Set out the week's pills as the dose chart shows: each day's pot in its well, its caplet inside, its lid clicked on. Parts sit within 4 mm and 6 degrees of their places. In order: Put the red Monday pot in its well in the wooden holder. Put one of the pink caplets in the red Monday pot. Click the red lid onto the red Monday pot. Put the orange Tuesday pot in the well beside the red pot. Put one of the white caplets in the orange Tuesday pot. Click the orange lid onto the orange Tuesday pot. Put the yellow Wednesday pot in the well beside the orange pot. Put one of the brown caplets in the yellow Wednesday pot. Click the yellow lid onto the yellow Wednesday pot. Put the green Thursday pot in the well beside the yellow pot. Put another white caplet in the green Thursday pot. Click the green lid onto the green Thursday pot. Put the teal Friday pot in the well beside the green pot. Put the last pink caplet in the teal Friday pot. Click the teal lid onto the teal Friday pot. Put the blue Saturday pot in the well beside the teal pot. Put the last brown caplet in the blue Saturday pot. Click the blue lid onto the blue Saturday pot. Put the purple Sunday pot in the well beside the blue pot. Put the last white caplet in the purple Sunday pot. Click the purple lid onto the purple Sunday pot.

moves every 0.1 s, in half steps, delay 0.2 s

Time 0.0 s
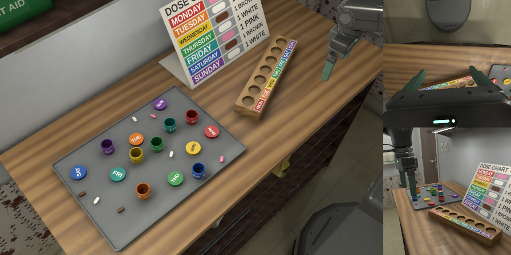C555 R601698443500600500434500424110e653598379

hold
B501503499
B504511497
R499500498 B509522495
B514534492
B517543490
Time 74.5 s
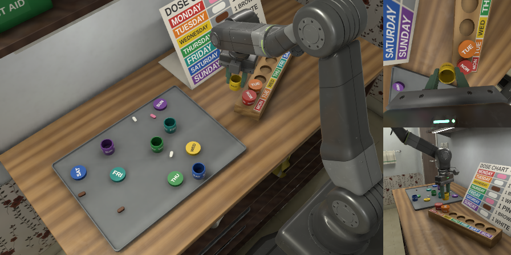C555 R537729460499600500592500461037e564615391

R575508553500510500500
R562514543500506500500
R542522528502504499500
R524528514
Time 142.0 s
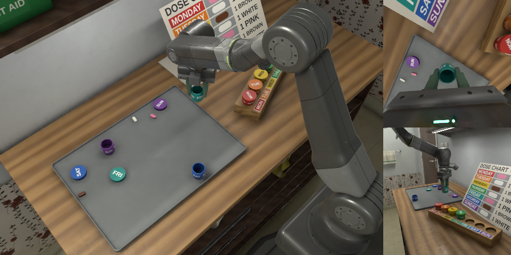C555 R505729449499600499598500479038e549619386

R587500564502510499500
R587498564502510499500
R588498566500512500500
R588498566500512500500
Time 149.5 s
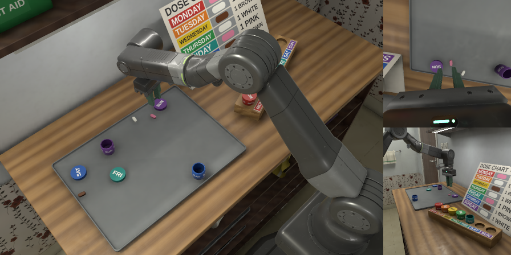C555 R464735441501600501442501418023e525636385

R502504499500500500500
hold
R503498500
hold
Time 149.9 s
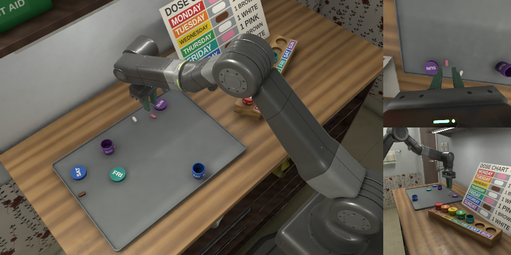C555 R463738440500600500441501419023e524637385

hold
R503498500
R504498502
hold
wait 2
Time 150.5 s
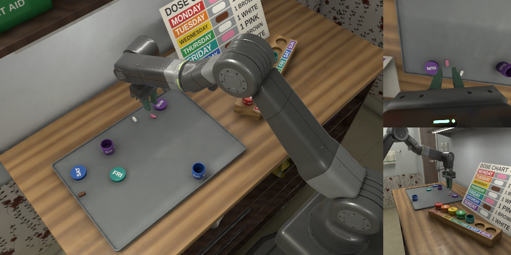C555 R463738441500600500441500419023e524637385

R506520498500498500500
R507542499500496500500
R507554499
R504550499
R502538499
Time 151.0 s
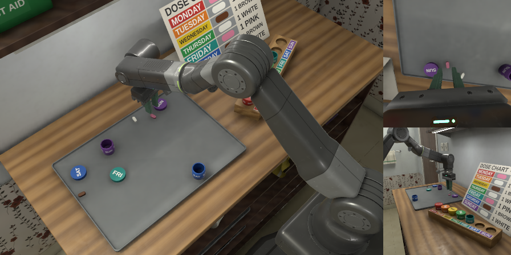C555 R464744441500600500443501418023e523640386

R502526499
R502514499
hold
hold
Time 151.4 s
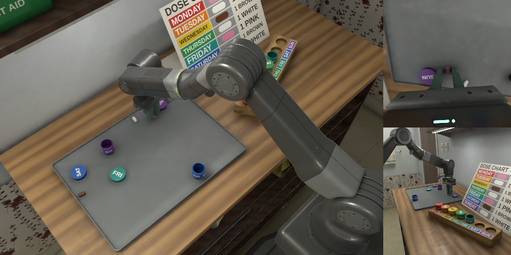C555 R464752441500600500443501418023e521643387

R502498499500500500477
hold
hold
hold
R503498500
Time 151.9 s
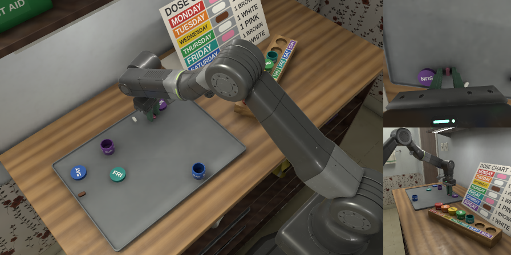C555 R464752441500600500443500418009e521643387

hold
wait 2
R502474499
R503448500
R506428501501498502500
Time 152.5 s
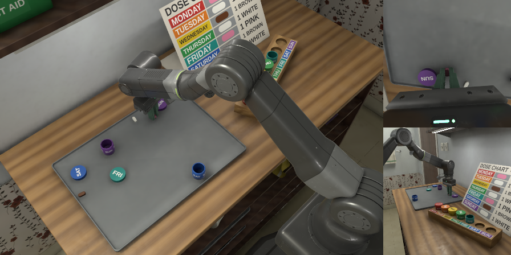C555 R464752441501600500443501418009e521642387

R511426504500496500500
R526432513500490500500
R543444522500482500500
R562460533500472500500
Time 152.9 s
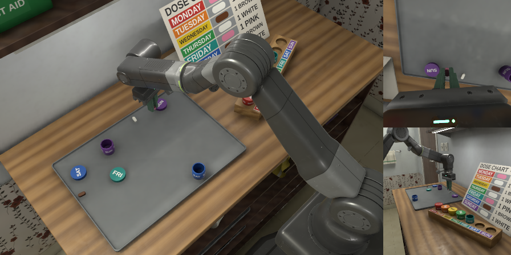C555 R465737442500600501445501417009e527635385

R575474540500466500500
R582486542500464500500
R583494544500462500500
R583498544499462498500
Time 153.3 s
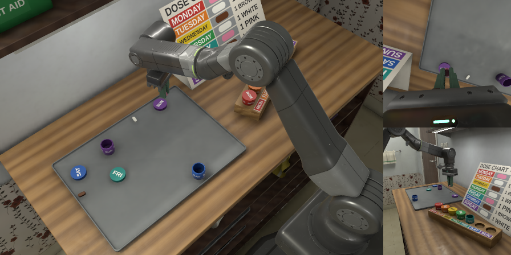C555 R479730449500600501464500407009e536628388

R583498544500462500500
R582498542500462500500
R584498541502462499500
R583498544502462499500
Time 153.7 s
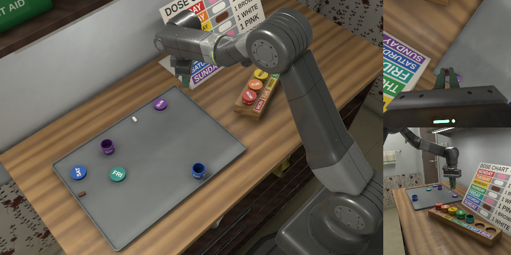C555 R496729459499600500491500400009e544625393

R583498544500462500500
R582500542500464500500
R582500542502464499500
R582498542502462499500
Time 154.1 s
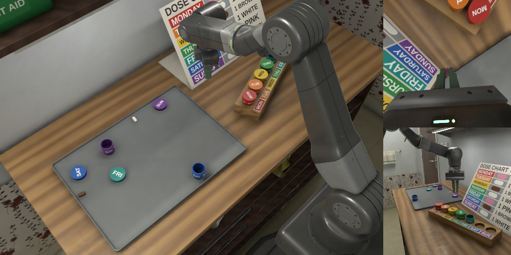C555 R514729468499600500520500402009e552624397

R582498542500462500500
R582498542500462500500
R582498542502462499500
R582498542502462499500
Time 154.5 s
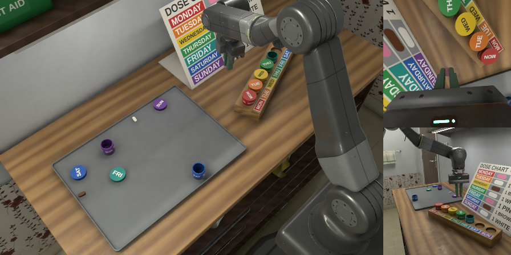C555 R531729478499600500546500411009e560624403

R582498542500462500500
R582500542500462500500
R581500541502462499500
R578502540502464499500
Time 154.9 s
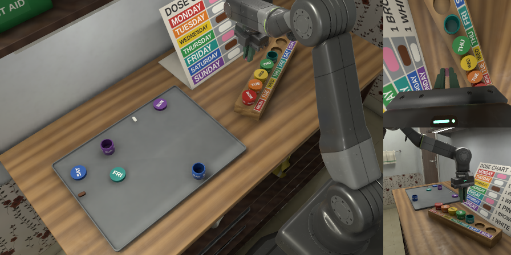C555 R551729488499600499571500430009e568626409

R573508537500466500500
R558516528500474500500
R541522519502482499500
R520524509502490499500
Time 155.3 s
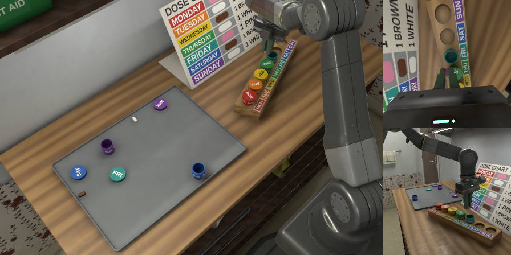C555 R565731496499600499585500448009e574629415

R507522502
R500514497
hold
hold
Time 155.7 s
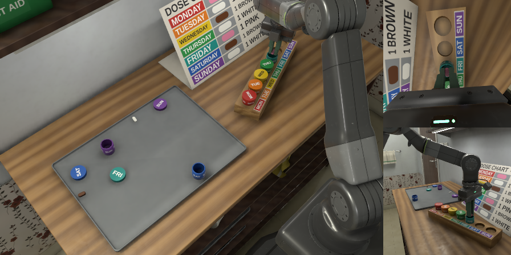C555 R569736498500600500588500453009e575631418

hold
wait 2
R496498495
hold
hold
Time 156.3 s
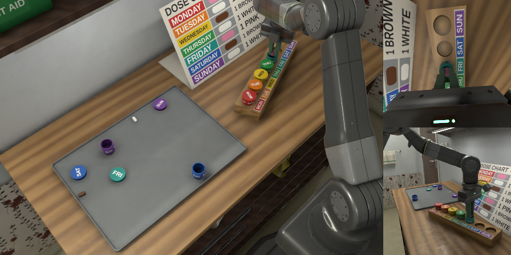C555 R569736498500600500588500453009e575631417

hold
R500498497500500500510
R500498497500500500508
hold
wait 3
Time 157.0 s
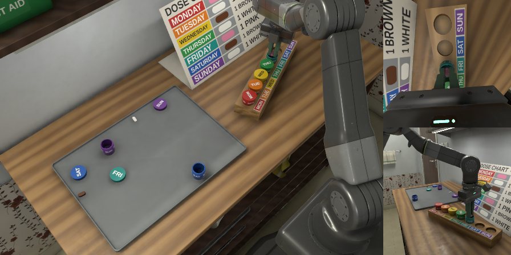C555 R568736498500600500588500453017e575631417

hold
hold
hold
hold
